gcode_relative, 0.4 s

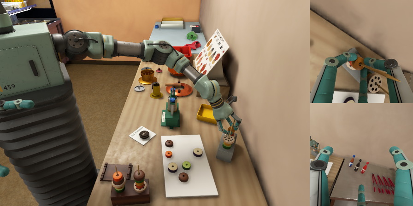R 500 -5 506, 63 77 -7, 76 -63 -14, 142, tips 0 -82 147, 71 41 147, -71 41 147. L 437 782 115, 42 38 -82, 74 38 56, 26, tips 0 15 142, 24 -6 145, -22 -5 145. Base. Camera 886 129 764, -73 38 -57, 48 88 -2

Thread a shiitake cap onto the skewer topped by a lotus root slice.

T1 G91 G1 X-0.2 Y-0.4 Z0.1
T2 G91 G1 X1.4 Y0.5 Z5.8 A0.0 B0.0 C0.0 S43.7
T2 M100 (thumb) 0.0 11.6 4.0
T2 M100 (index) 2.0 -6.6 1.5
T2 M100 (middle) -4.4 -7.9 1.1
